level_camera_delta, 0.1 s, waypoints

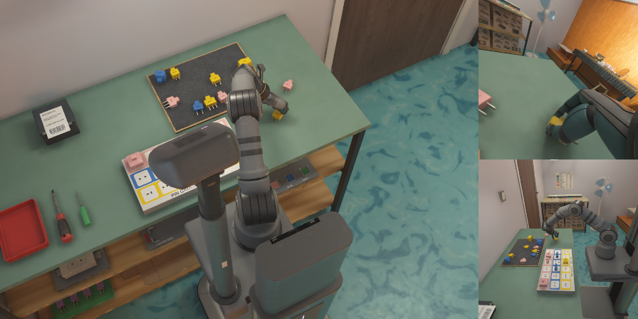R 106 1391 1046, 16 96 23, 83 0 -55, 6, tips 12 27 104, 13 52 106, 5 38 52. Base. Camera 1415, -2 85 52, 100 3 0

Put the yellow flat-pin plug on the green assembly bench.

R500510500500500501494t501512496i502488496m500499501 B501499500
